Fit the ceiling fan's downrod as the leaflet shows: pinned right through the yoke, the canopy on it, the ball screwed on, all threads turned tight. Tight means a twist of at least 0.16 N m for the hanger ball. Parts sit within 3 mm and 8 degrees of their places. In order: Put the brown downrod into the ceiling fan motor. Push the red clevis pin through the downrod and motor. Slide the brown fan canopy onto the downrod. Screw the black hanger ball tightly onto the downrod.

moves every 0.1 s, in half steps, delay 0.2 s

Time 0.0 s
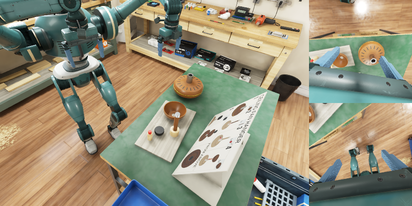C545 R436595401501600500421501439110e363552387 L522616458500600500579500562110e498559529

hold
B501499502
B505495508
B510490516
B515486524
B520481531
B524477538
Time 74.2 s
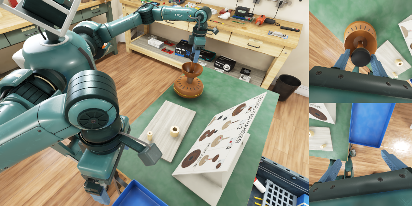C545 R481596290501600500479500402110e414574277 L555623454499600500511500401056e492580492

L500500500500476500500
hold
L500500500500500500496
hold
L500500500500502500496
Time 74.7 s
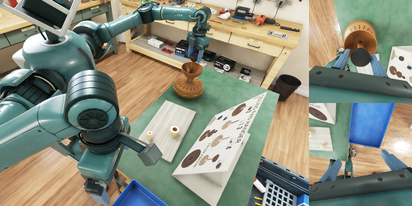C545 R481596290501600500479500402110e414574277 L555623454500600500558500418056e492579493

L500500500500500500496
hold
L500500500500500500496
hold
L500500500500500500496
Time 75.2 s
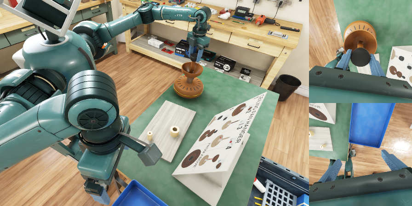C545 R481596290501600500479500402110e414574277 L556623454500600500558500418047e492579492

L500500500500508500500e500494498
L500500500500542500500e500496498
L500500500500580500500
L500500500500598500500
L500500500500600498500
L500500500500602498500
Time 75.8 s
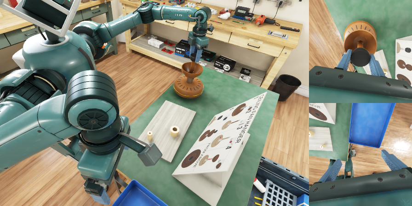C545 R481596290501600500479500402110e414574277 L556623454500600500522500402047e492579492

L500500500500602498500
L500500500500602498500
L500500500500600498500
L500500500500602498500e500498500
L500500500500600498500
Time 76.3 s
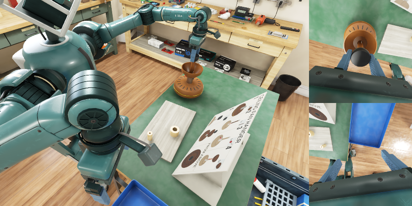C545 R481596290501600500479500402110e414574277 L555623454500600500433500425047e492581493

L500500500500602498500
L500500500500602498500
L500500500500600498500
L502500500500602498500
L502500500500602498500
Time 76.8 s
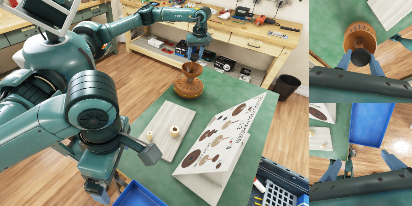C545 R481596290501600500479500402110e414574278 L555623454499600500400499509047e492582493

L502500500500604498500
L500500500500604498500
L498500500500598498500e500498502
L500502498500562500500
L500500498500524500500
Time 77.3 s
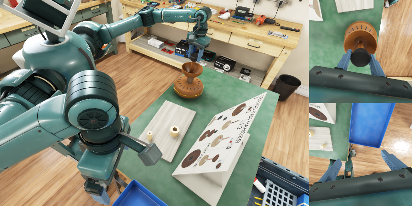C545 R481596290501600500479500402110e414574278 L556623454499600500440499580047e493583493

hold
L500500500
L500500500498498500490
L500500500500480500500
L500500500500464500500
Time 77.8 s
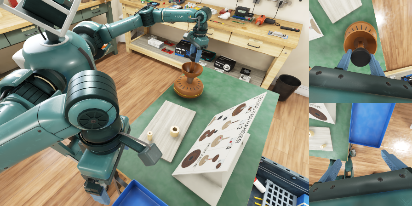C545 R481596290501600500479500402110e414574277 L555623454499600500464499593047e493583492

L500500500500470500500
L500500500498482500519
hold
L500500500500498500500
hold
